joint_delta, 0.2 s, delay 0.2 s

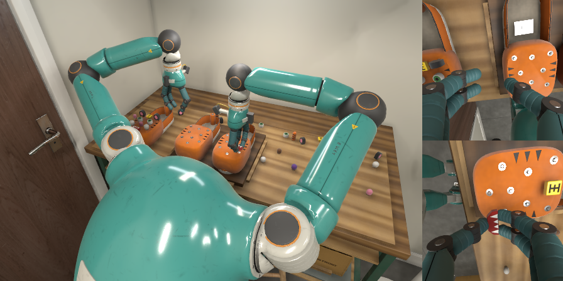R joints 135 40 -72 109 115 -92 92, 347 34 144, 0 -1 -100, 99 15 0, 9, tips 0 -13 145, 12 13 146, -12 13 146. L joints 129 100 -72 120 -60 105 -37, 378 311 183, -1 0 -100, 1 -100 0, 30, tips 0 24 145, 12 -23 146, -12 -23 146. Torso joints 394. Base. Camera -213 -284 678, 62 47 -62, 58 -81 -3

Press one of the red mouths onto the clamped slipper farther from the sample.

R513457507461502497487491t500525486i500480490m500480491 L500501500500500499499501t500500501i500500499m500500499 B500500500
